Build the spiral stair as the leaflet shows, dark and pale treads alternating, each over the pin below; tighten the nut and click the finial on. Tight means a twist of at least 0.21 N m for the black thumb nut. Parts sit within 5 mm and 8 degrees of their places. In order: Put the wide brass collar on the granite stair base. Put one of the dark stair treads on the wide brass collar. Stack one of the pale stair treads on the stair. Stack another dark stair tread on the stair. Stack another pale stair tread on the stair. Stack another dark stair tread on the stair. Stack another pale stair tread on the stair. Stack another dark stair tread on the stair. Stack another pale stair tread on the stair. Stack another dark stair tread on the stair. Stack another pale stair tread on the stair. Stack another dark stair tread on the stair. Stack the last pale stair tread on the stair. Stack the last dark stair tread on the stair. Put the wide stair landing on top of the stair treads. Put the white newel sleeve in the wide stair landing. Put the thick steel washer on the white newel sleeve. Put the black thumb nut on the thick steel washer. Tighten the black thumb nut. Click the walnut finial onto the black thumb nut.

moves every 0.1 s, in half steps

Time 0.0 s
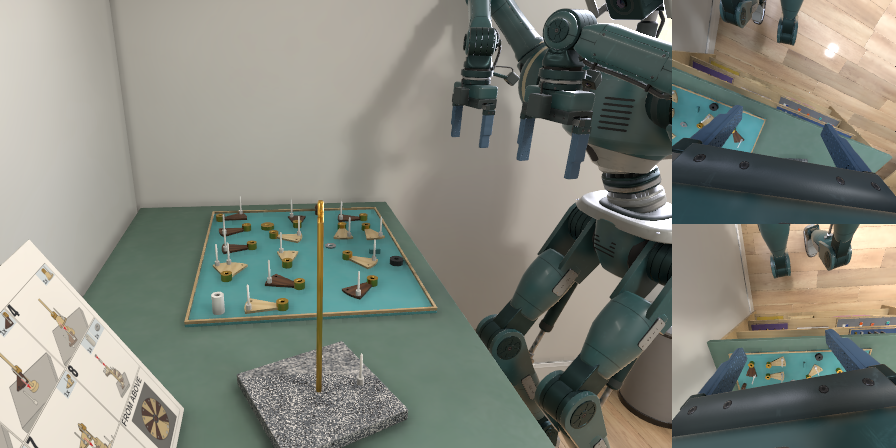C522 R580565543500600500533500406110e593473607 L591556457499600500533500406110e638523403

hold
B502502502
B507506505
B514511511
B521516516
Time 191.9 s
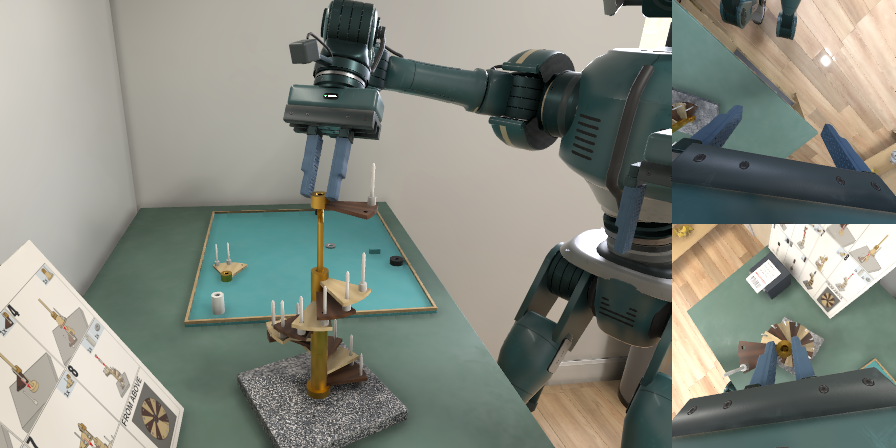C522 R498551391485586452405500530021e514520490 L591556361499600500564500423110e653524327

R500530500
R500538500
R498542499
R499540502
R499530502
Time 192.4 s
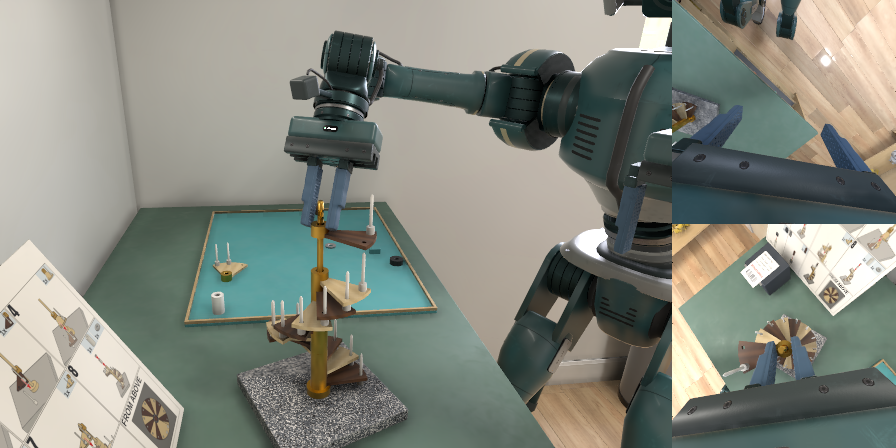C522 R498561391485586452405500530021e513524491 L590556361499600500564500423110e653524327

R499524502
R497522500
R497528500
R497536500e500504503
R497538500e500504503
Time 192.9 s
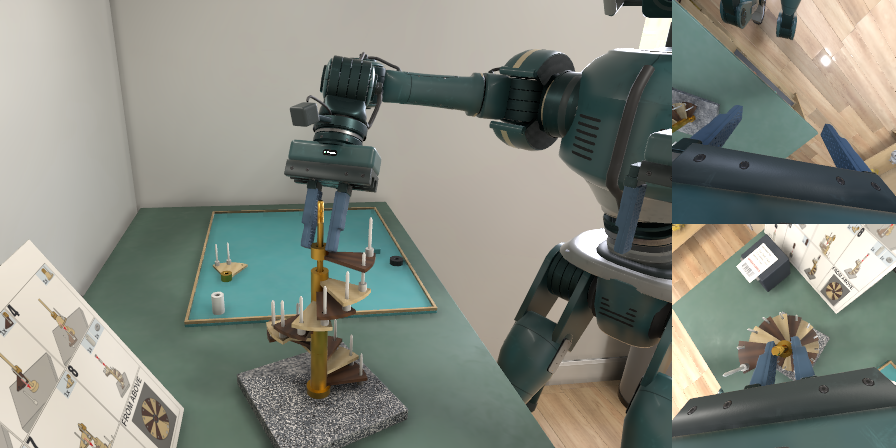C522 R498568391485587452405500530021e513527492 L591556361499600500564500423110e653524327

R497528500e499510502
R497520500
R497510500
hold
hold
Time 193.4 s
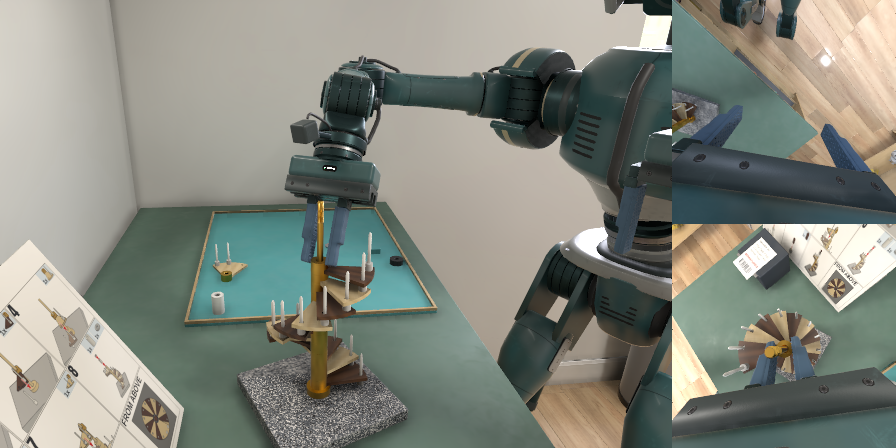C522 R498572391485586452405500530021e513528492 L591556361499600500564500423110e653523327

R497506500502500501515
R497506500502500501514
hold
hold
hold
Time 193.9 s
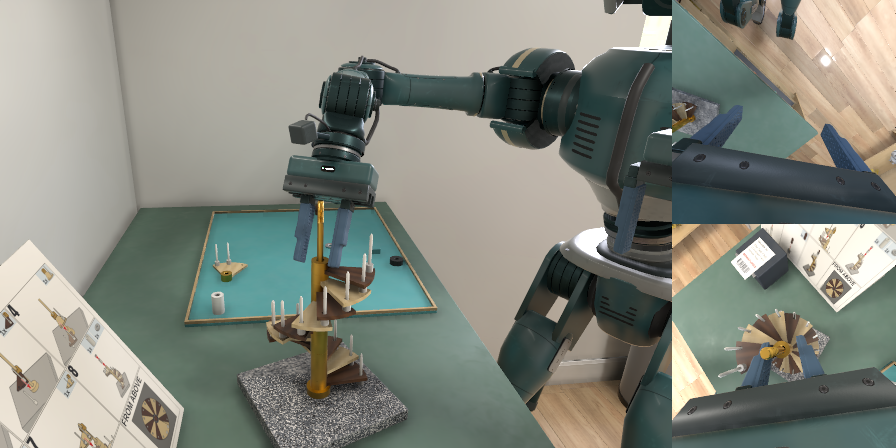C522 R497572391484586452405500530035e513528492 L590556361499600500564500423110e653523327

hold
R507476514500510500500
R512450532501522498500
R507432551501530498500
R497434568504532498500
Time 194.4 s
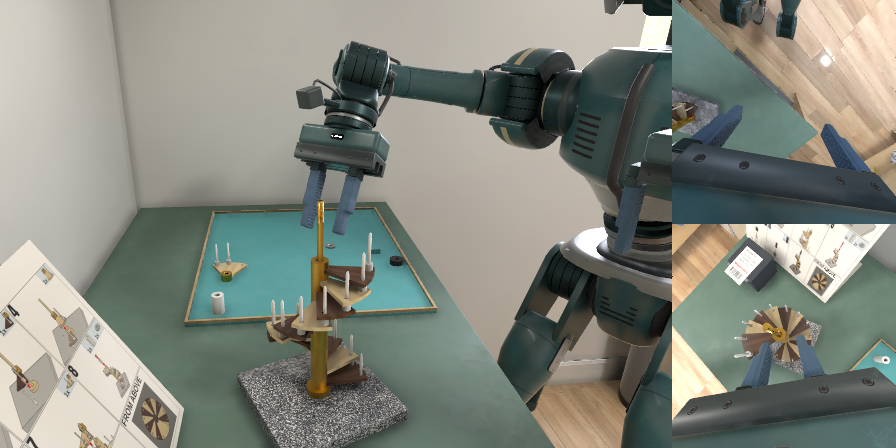C522 R499562400477587456411500546035e513524497 L591556361499600500564500423110e653523327

R479458585510530495500
R466490595512526492500
R455518596513520490500
R449536590513514490500
R447546586513514488500
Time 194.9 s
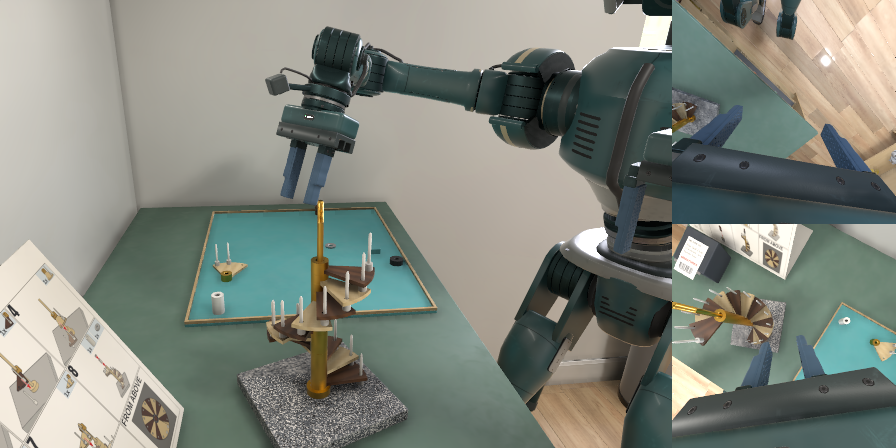C522 R488563424476593471422500563035e516524511 L590556361499600500564500423110e653523327

R447546583513518488500
R448548585512520489500e511506533
R450550583512524489500
R449552580512528489500
R451554579510528488500
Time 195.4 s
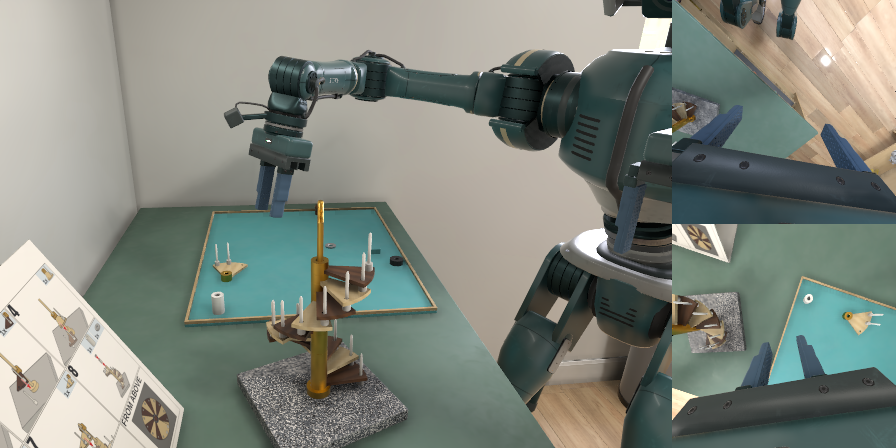C522 R474577447483598486438500579035e518527520 L590556361499600500564500423110e653524327

R452554580509530487500
R452554580508534488500
R453554576508534488500
R456554573508534488500
R457554571506534487500
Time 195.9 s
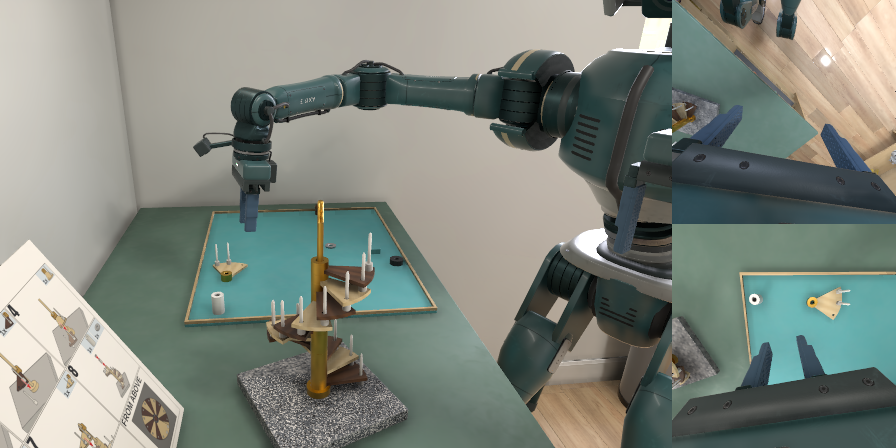C522 R461592468493600497466500594035e519532522 L590556361499600500564500423110e653524327

R458550567505532488500
R465544557503528490500
R472534545501524493500
R485520527501514496500
hold
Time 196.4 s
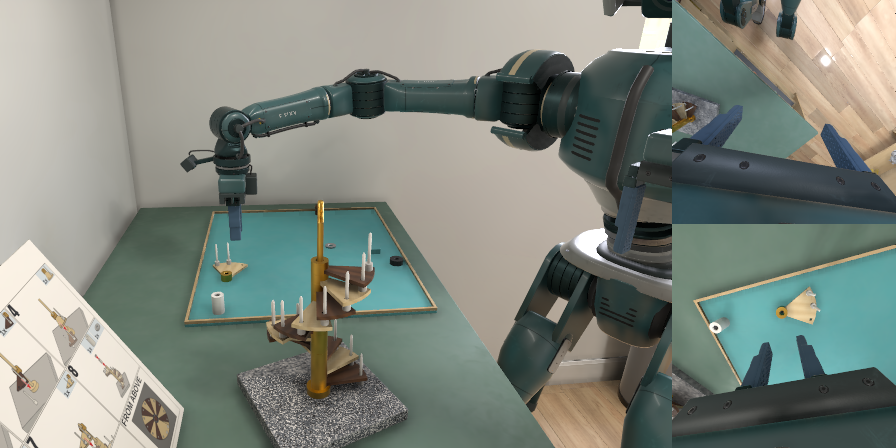C522 R453601480500600500486500599035e517535518 L590556361499600500564500423110e653524327

hold
hold
hold
hold
R490526499
R483554498
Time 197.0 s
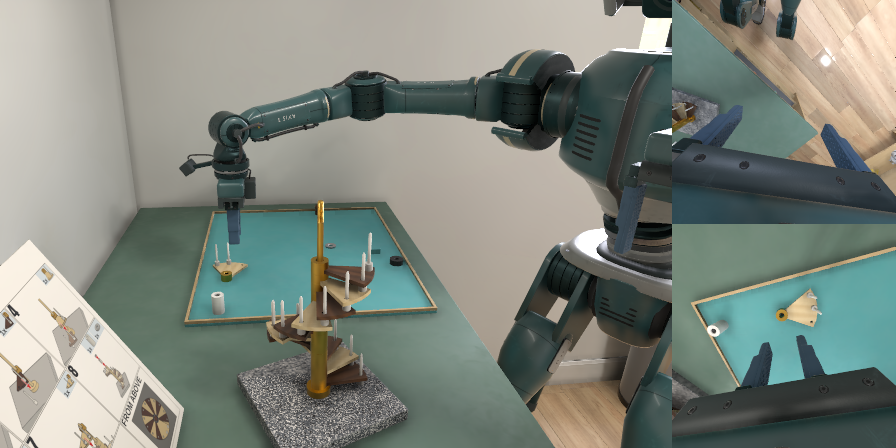C522 R452605480500600500486500599035e517536517 L591556361499600500564500423110e653524327

R480572499
R480574499
R483564498
R486550498
R489534498
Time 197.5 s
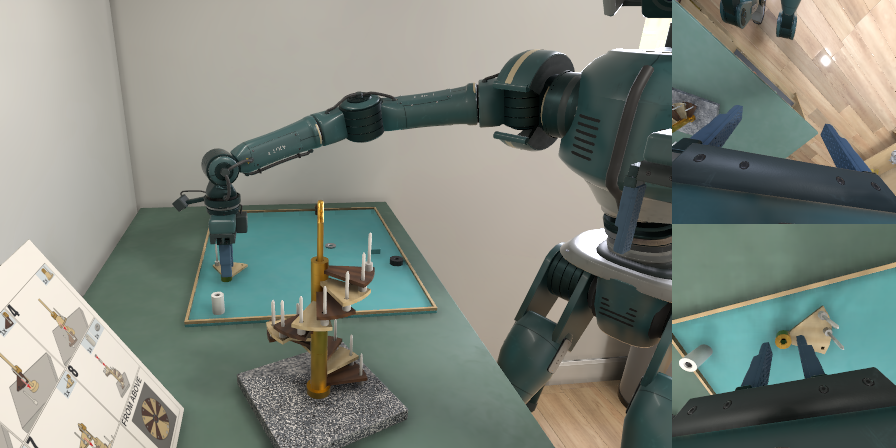C522 R448622480501600500486500599035e515545506 L590556361499600500564500423110e653524327

R491524498
R497514500
hold
hold
hold
R498500499500500500465
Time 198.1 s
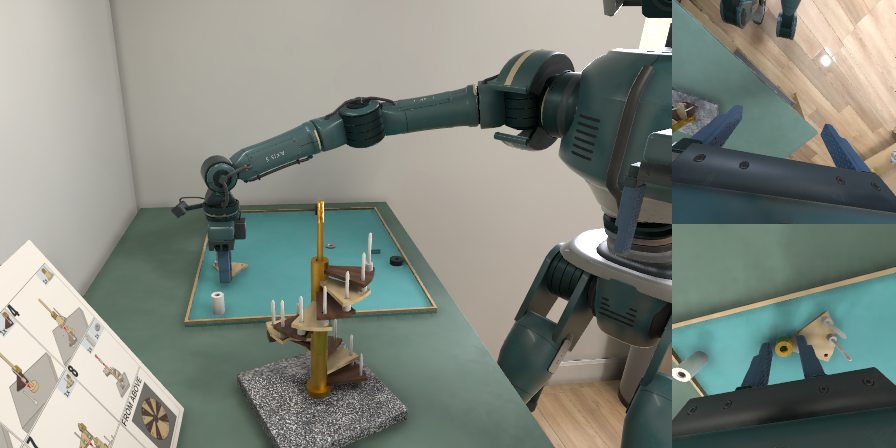C522 R447624480500600500486500599035e515547503 L590556361499600500564500423110e653524327

hold
hold
hold
hold
hold
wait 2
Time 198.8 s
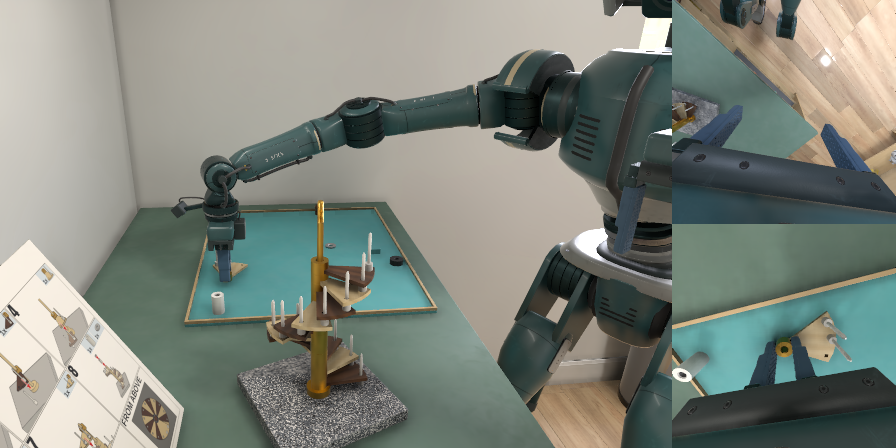C522 R447624479500600500486500599022e515547502 L590556361499600500564500423110e653524327

R500468500
R501436498500502500500
R509412487500508497500
R519408472499514492500e495454509
R529418454500522484500e493456484
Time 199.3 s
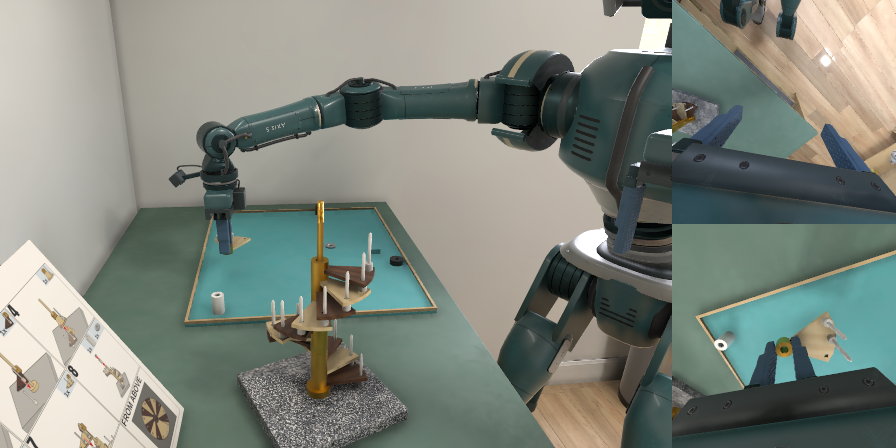C522 R450605475504600500494500600022e514539507 L590556361499600500564500423110e653524327

R535430441500528482500e490468468
R538436435500530482500e492480467
R539438436499532480500e494482471
R540436432497532482500
R542432430497532485500
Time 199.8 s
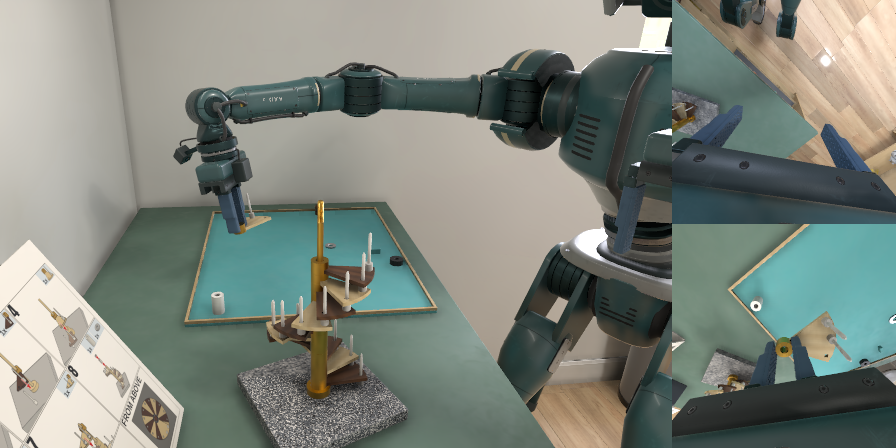C522 R460587457520598495523500597022e513532500 L590556361499600500564500423110e653524327

R543432429496534489500
R541432427497536492500
R541430427500536497500
R540432429502534501500
R542432430503534505500
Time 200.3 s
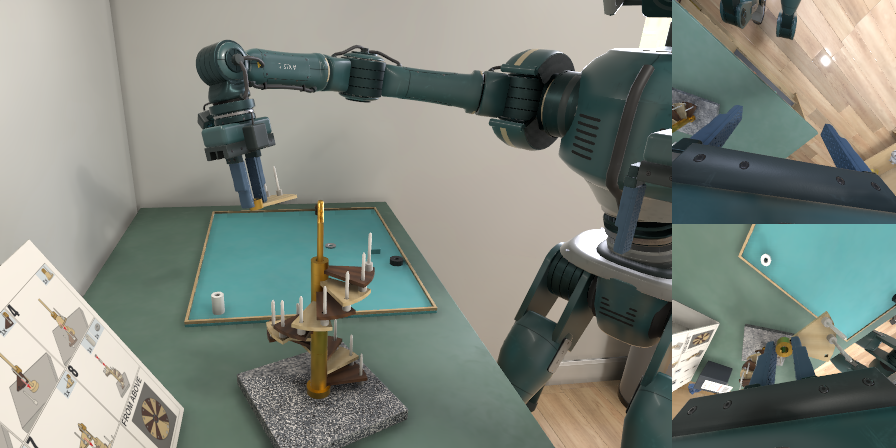C522 R472568437520597488554500584022e513525497 L590556361499600500564500423110e653524327

R540434432508534509500
R539436433511534512500
R538438435512532513500
R539442430511532512500
R543448426512532510500
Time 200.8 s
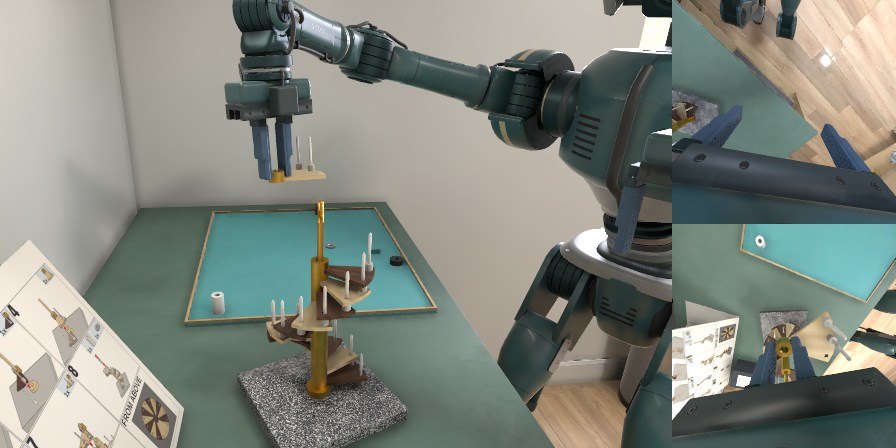C522 R483551418505600494577500564022e515515488 L590556361499600500564500423110e653524327

R546458418512530508500
R549468415508528507500
R552482412506526505500
R550490414503522503500
R544498424502516501500
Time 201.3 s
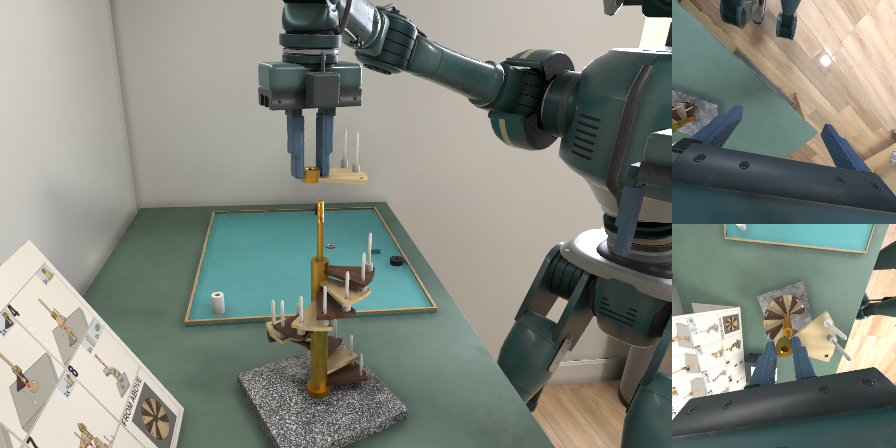C522 R496545395500600500590500543022e521508465 L590556361499600500564500423110e653524327

R532504441500512500500
R517504467
hold
hold
hold
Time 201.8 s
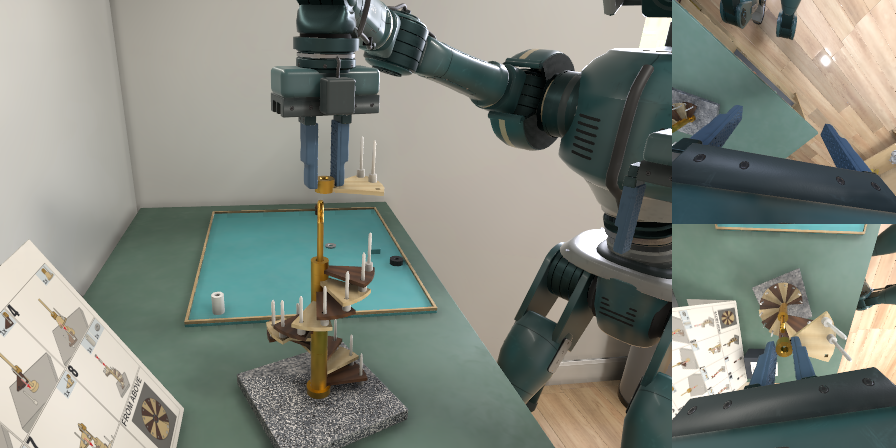C522 R499546389500600500592500540022e525508458 L590556361499600500564500423110e653524327

R496502507
R493506515
R490510515
R494512510
R498512506
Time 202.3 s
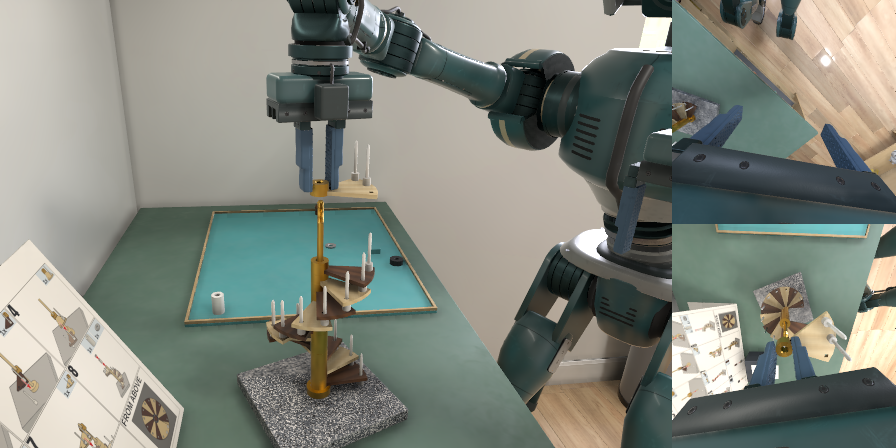C522 R498548392500600500592500540022e523509461 L590556361499600500564500423110e653524327

R499510502
R500510500
R500510500
R500508500
R500510500
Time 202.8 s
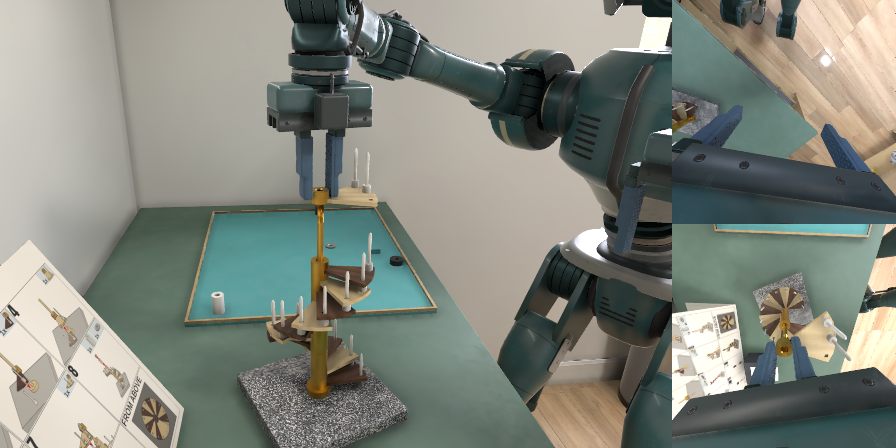C522 R498550392500600500592500540022e522510462 L591556361499600500564500423110e653524327

R497516500
R497524500
R497534500
R497534500e495508506
R497532500
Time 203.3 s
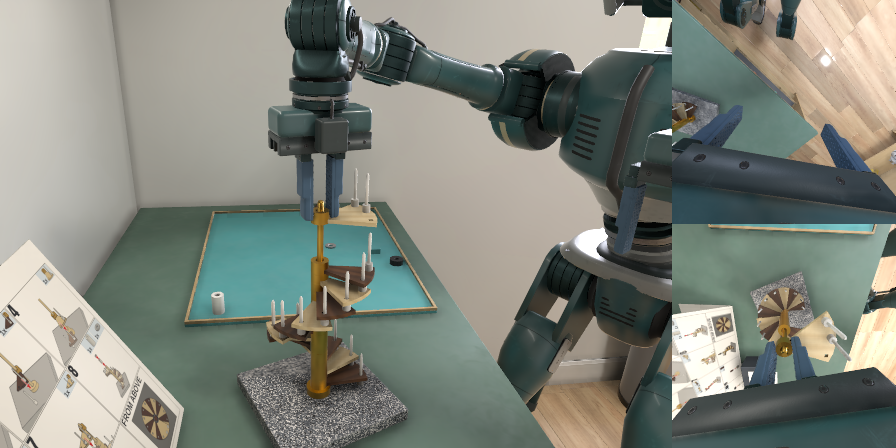C522 R498557392500600500592500540022e521513463 L591556361499600500564500423110e653524327

R497528500
R496528499
R496526499
R496532499
R496540499
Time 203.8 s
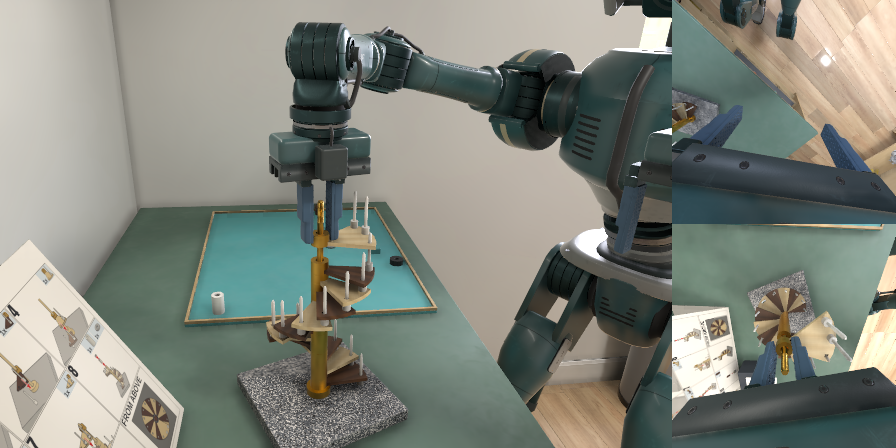C522 R498565392500600500592500540022e520516464 L591556361499600500564500423110e653524327

R496538499
R496530499
R496518499
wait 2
R496506499500500500514
R496506499500500500513
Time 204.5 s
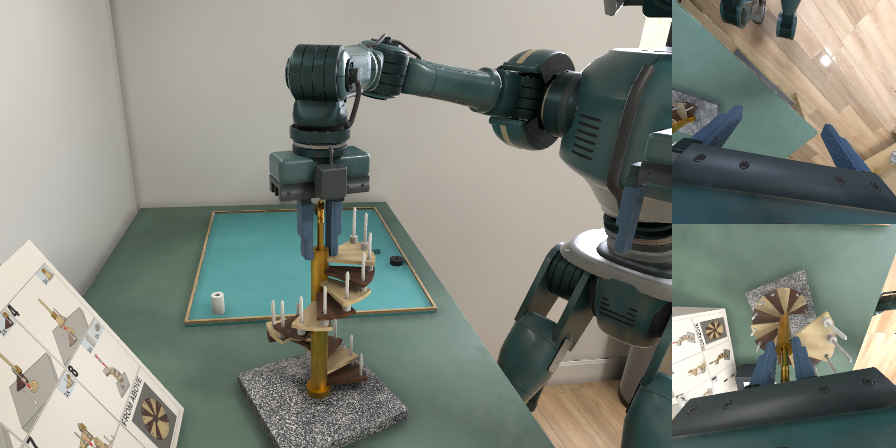C522 R498570392501600500592499540022e519518464 L591556361499600500564500423110e653524327

hold
hold
hold
hold
hold
hold
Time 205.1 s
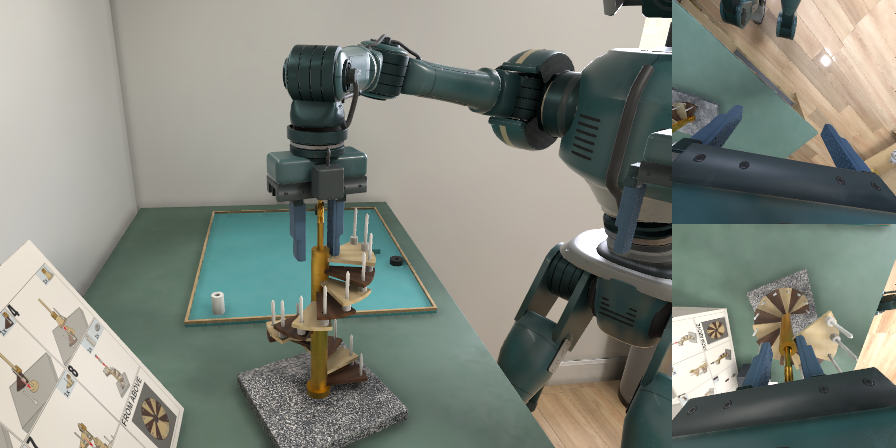C522 R497570392500600500592500540034e519518464 L590556361499600500564500423110e653524327

hold
hold
R505474494500490500500
R508444488502480501500
R501422493503472503500
R489428509507468504500
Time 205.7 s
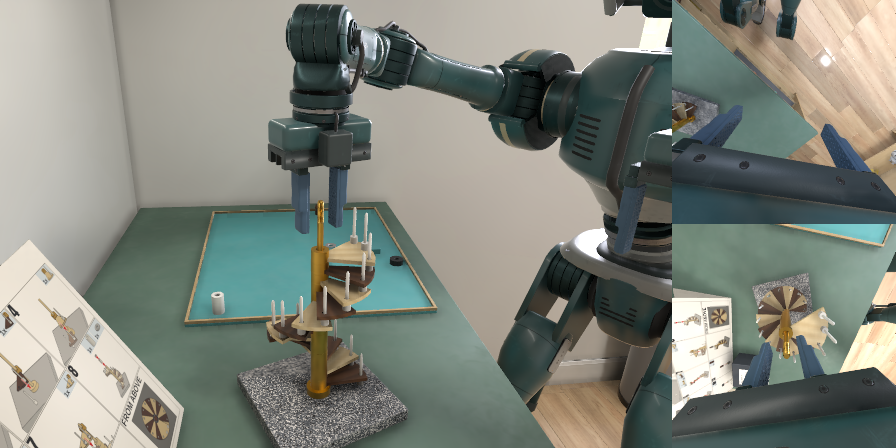C522 R498558391499600501584500554035e521514461 L591556361499600500564500423110e653524327

R469468539513472509500
R451516566517480514500
R443546578517484514500
R444558581515486513500
R446564578515484513500
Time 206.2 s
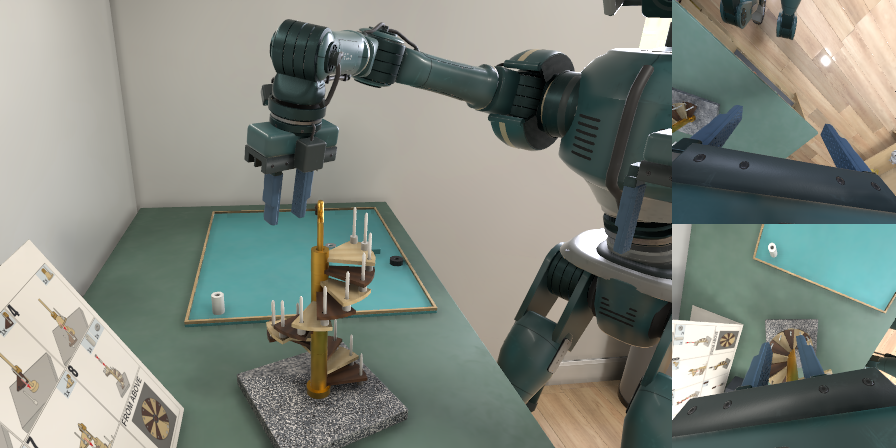C522 R484565410486598515573500569035e518514471 L590556361499600500564500423110e653524327

R449566575515482513500
R449566572514480515500
R450568570511476515500
R451570569511474515500
R451570569511474515500
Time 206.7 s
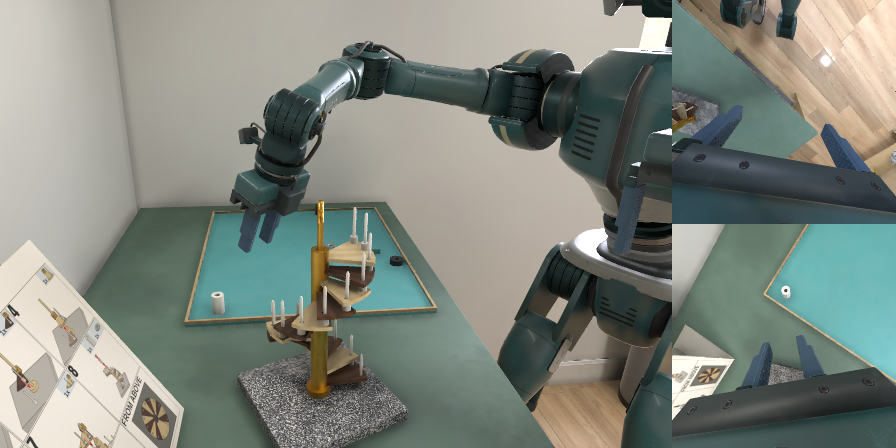C522 R470584429468593521556500583035e514521486 L590556361499600500564500423110e653524327

R451570569510474516500e496520554
R454570566508472515500e498516551
R462558554507476514500e501518545
R472544542505482510500
R485526524503490505500
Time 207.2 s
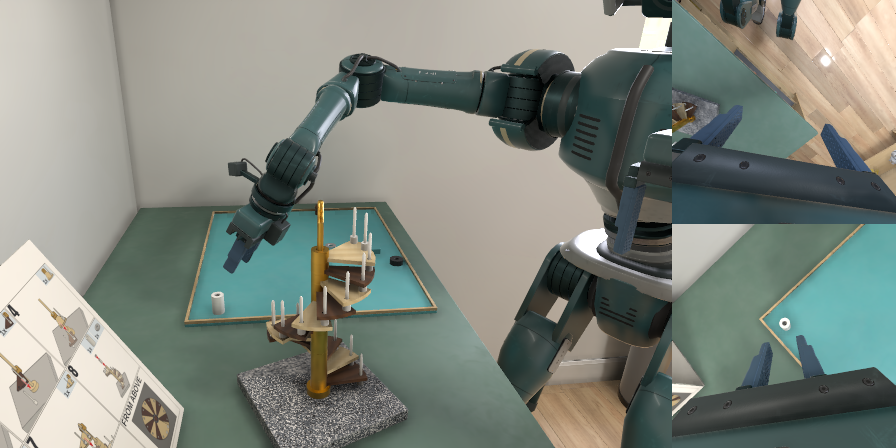C522 R460600444454587519537499593035e513526499 L590556361499600500564500423110e653524327

hold
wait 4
R500498500
hold
hold
hold
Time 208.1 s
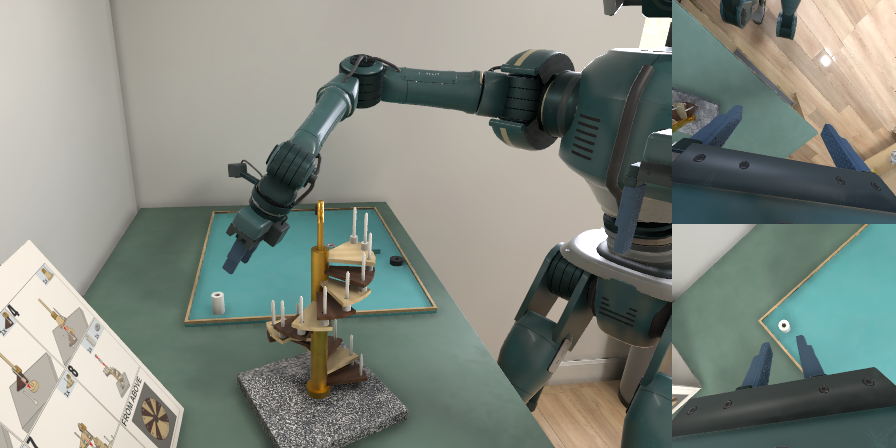C522 R460600444453586518536500593035e513527499 L590556361499600500564500423110e653524327

R488524505
R474548509
R467564514
R464566514
R470558511
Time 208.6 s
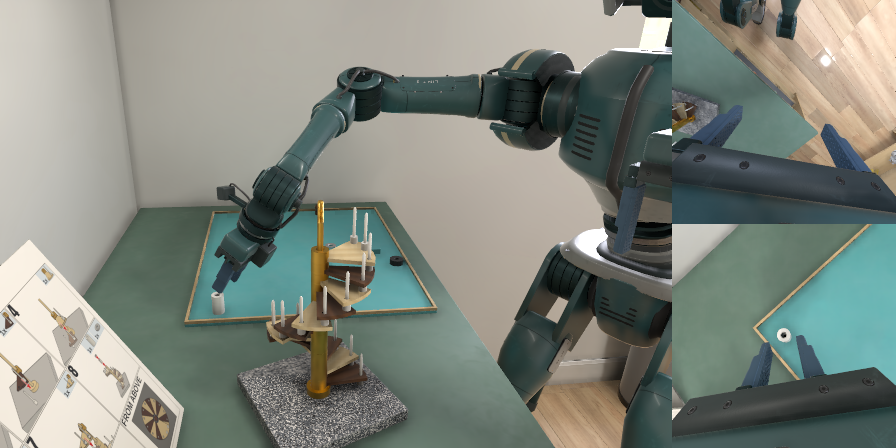C522 R453612447454587519536499593035e513533496 L590556361499600500564500423110e653524327

R477544509
R484530507
R489522504
R493512502
hold
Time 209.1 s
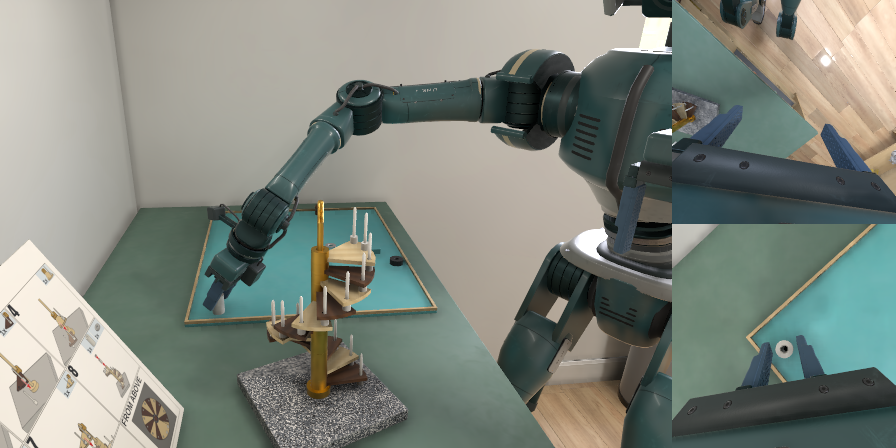C522 R449620449453586519536499593035e513538493 L590556361499600500564500423110e653524327

hold
hold
R500500500500500500465
hold
hold
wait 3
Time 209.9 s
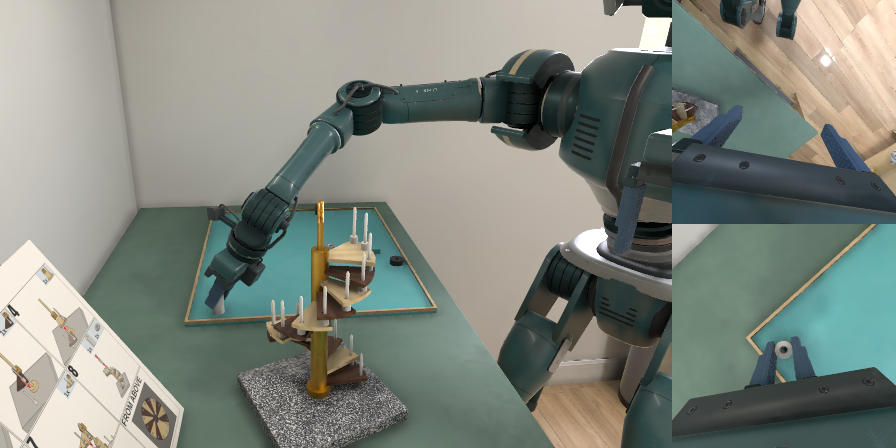C522 R449620449453586518536500593021e513538493 L590556361499600500564500423110e653524327

hold
hold
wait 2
R500470500
R503438500
R508414494500494500500
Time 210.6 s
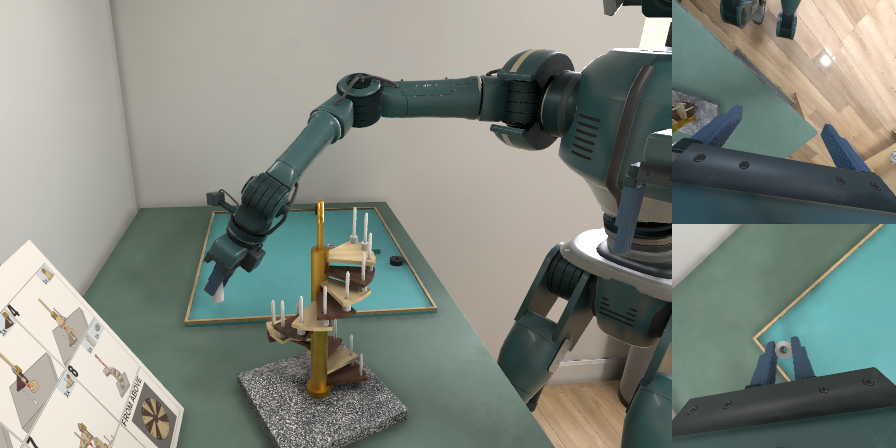C522 R449612448453586518535500593020e513535496 L590556361499600500564500423110e653524327

R516408485500488500500e502452525
R526408472500478500500e503450524
R538412462501470498500
R542414454500468500500
R542416454500468500500
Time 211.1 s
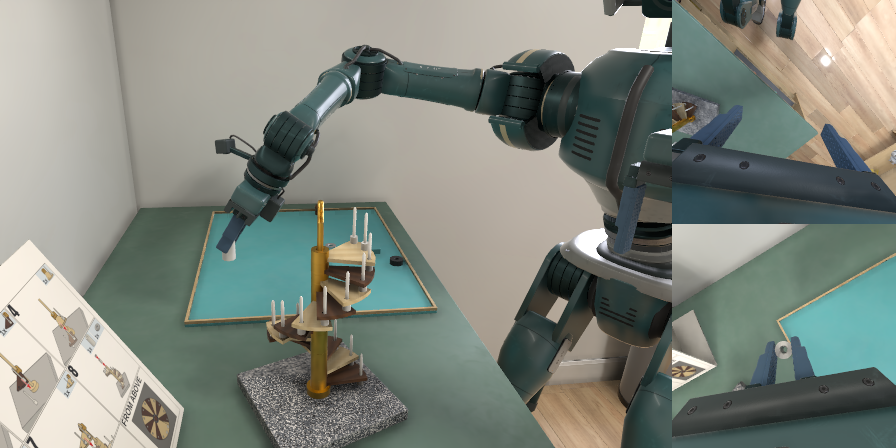C522 R458587439450586506512500599021e514523503 L590556361499600500564500423110e653524327

R543418456501466498500
R543418456501466498500
R543416453500466500500
R543416453498466499500e509462502
R545416454498466499500
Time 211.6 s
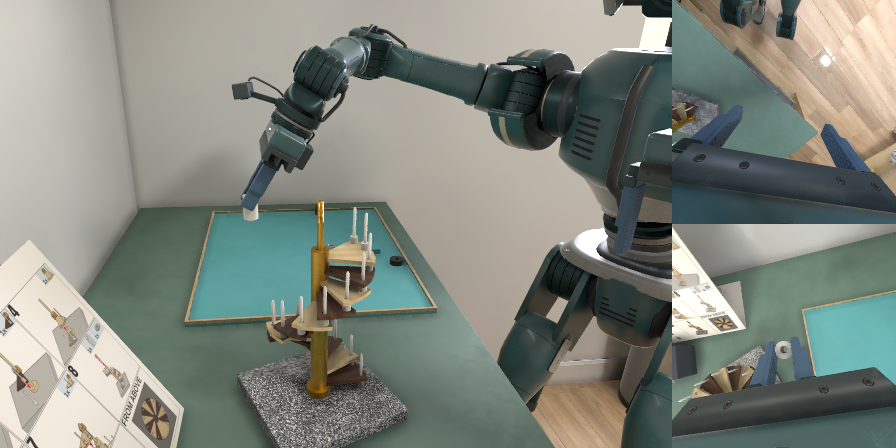C522 R469566428451587491482500598020e516514505 L590556361499600500564500423110e653524327

R545418454500464500500
R549424450500466500500
R553428445500468500500
R559440437500470500500
R564454431500472500500
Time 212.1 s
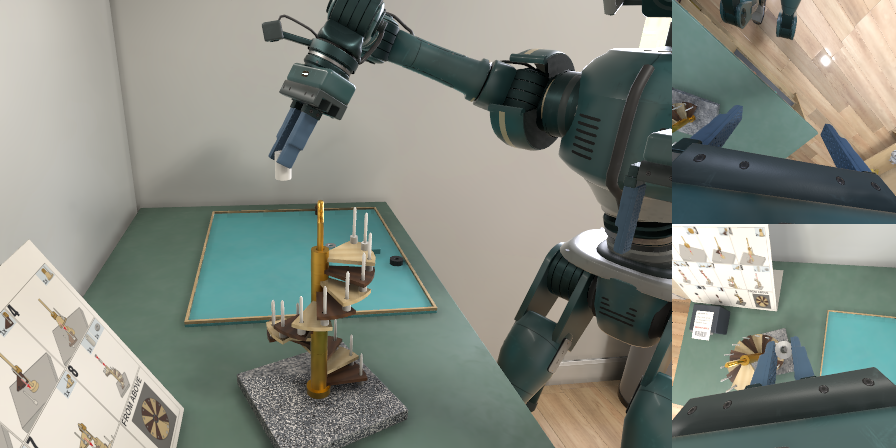C522 R485545411456586475450500587020e518506500 L590556361499600500564500423110e653524327

R568472427500476500500e506474453
R570488428500480500500
R561498439500484500500
R546504453498490499500
R525504474498496499500
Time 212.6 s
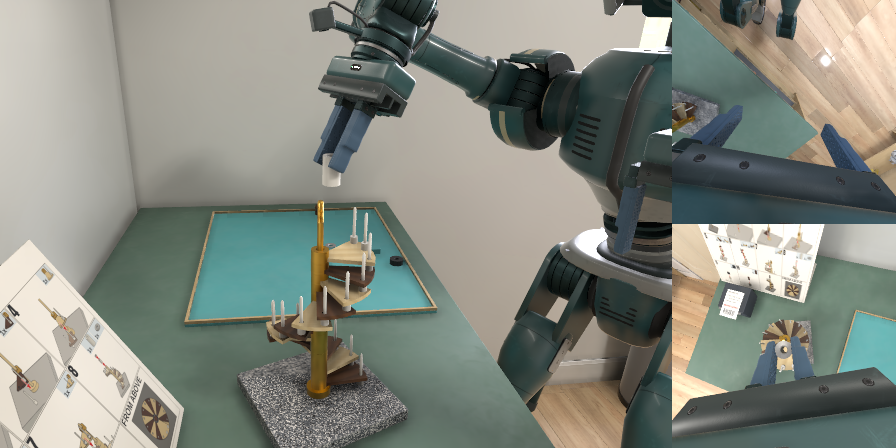C522 R500542396460586469438500578020e519502487 L590556361499600500564500423110e653524327

hold
hold
hold
R500500500
R498500499
R491502492
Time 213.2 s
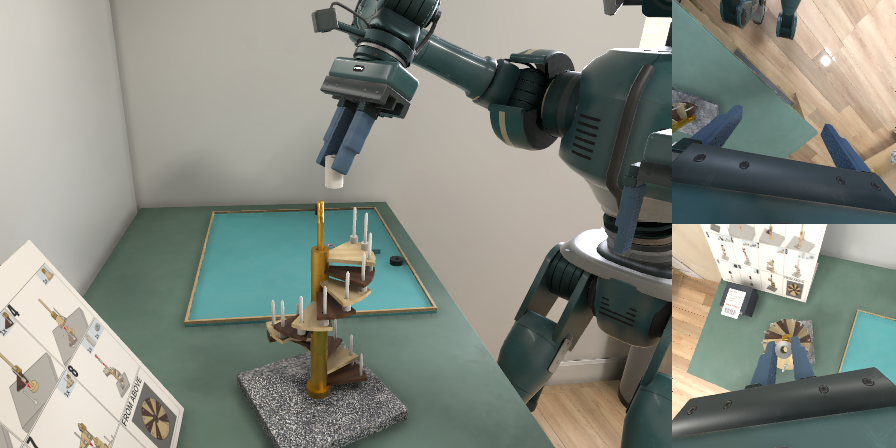C522 R501542394461586469438500578020e519502486 L590556361499600500564500423110e653524327

R482504484502500501500
R480506483
R485508487
R492510493
R497510497
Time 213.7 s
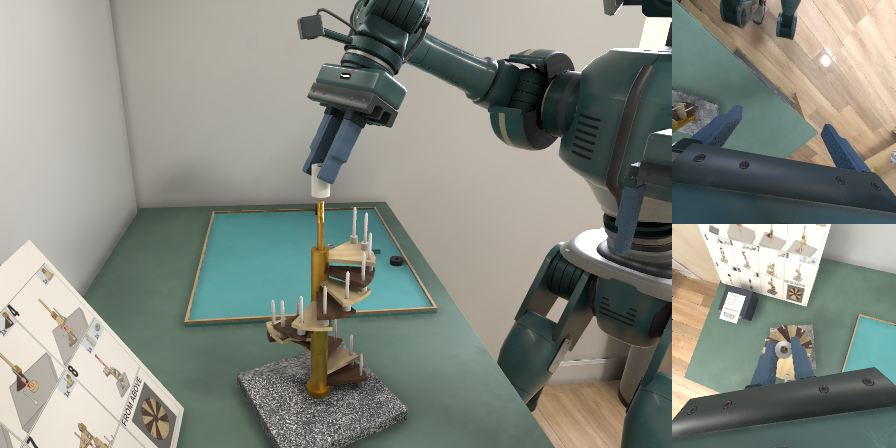C522 R497544391460586469438499578020e519503483 L590556361499600500564500423110e653524327

R500508500
R499508502
R499510502
R500512500
R500514500
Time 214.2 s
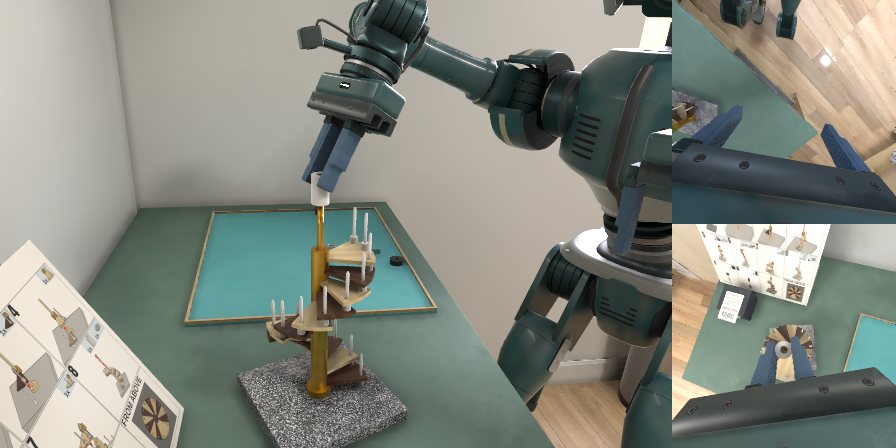C522 R497547391460586469438499578020e518504483 L590556361499600500564500423110e653524327

R500520500
R500528500
R500536500
R500546500
R500552500e496512502
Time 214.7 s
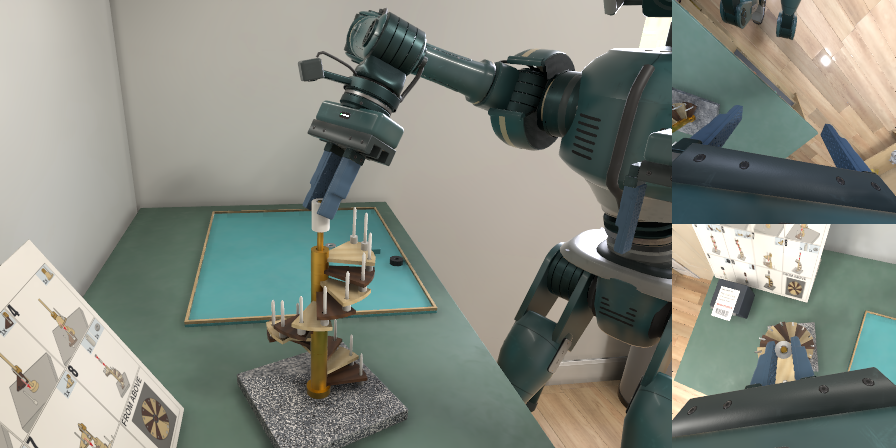C522 R497557391460586469438499578020e517508483 L591556361499600500564500423110e653524327

R498546499e496514499
R500530500e496514499
R500516500e499504502
R500504500
hold
hold
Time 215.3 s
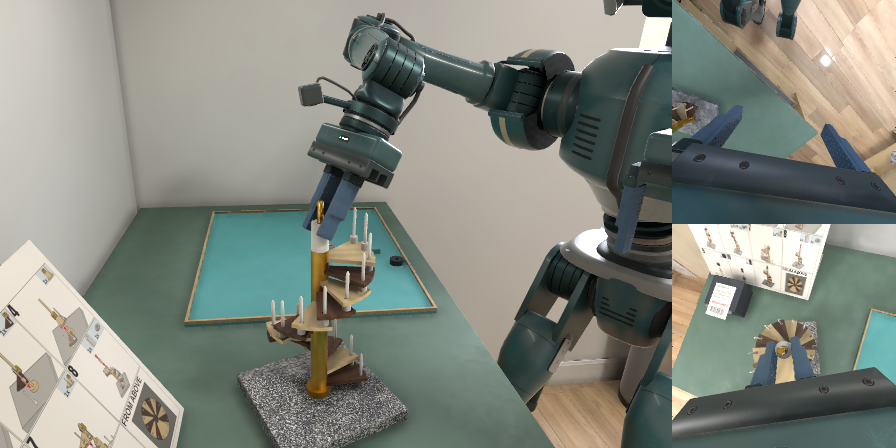C522 R497562391460586469438500578020e517510483 L591556361499600500564500423110e653524327

R500504500501500498514
hold
hold
hold
hold
hold
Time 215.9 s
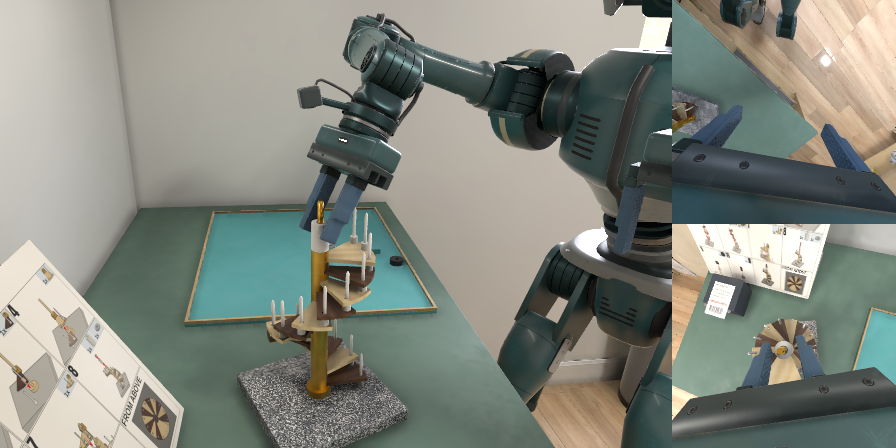C522 R497563391461587469438500578034e517510483 L590556361499600500564500423110e653524327

R512472510500490500500
R526444522500480500500
R534430543501474498500
R536434563505470494504
R526460586511470491500
